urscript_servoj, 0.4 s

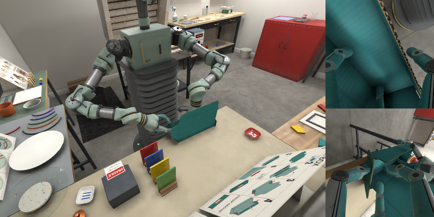R joints 44 55 -64 110 107 -49 -18, 452 -128 921, 18 77 -62, 34 54 77, 41, tips 0 -30 147, 24 14 147, -24 14 147. L joints 72 18 -91 92 102 -101 104, 485 41 875, 4 0 -100, -100 5 -4, 120, tips 0 68 147, 59 -34 147, -59 -34 147. Torso joints 433. Base. Camera 987 -421 1549, -69 35 -63, 50 86 -7
servoj([0.7631, 0.9609, -1.1098, 1.9146, 1.8720, -0.8531, -0.3078]) # right
rq_move(181) # right
set_thumb([0.000, -0.030, 0.147]) # right
set_index([0.024, 0.014, 0.147]) # right
set_middle([-0.024, 0.014, 0.147]) # right
servoj([1.2528, 0.3168, -1.5800, 1.6134, 1.7751, -1.7647, 1.8116]) # left
rq_move(39) # left
set_thumb([0.000, 0.068, 0.147]) # left
set_index([0.059, -0.034, 0.147]) # left
set_middle([-0.059, -0.034, 0.147]) # left
set_torso([0.433])
set_base([0.000, 0.000, 0.0000])

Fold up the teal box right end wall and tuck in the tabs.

servoj([0.8199, 0.8752, -1.1319, 1.8801, 1.8152, -0.8749, -0.2119]) # right
rq_move(186) # right
set_thumb([0.000, -0.026, 0.146]) # right
servoj([1.2287, 0.3054, -1.5776, 1.5571, 1.7886, -1.7554, 1.7565]) # left
rq_move(34) # left
set_thumb([0.000, 0.068, 0.146]) # left
set_index([0.063, -0.038, 0.146]) # left
set_middle([-0.055, -0.039, 0.148]) # left
set_base([0.000, 0.000, 0.0002])
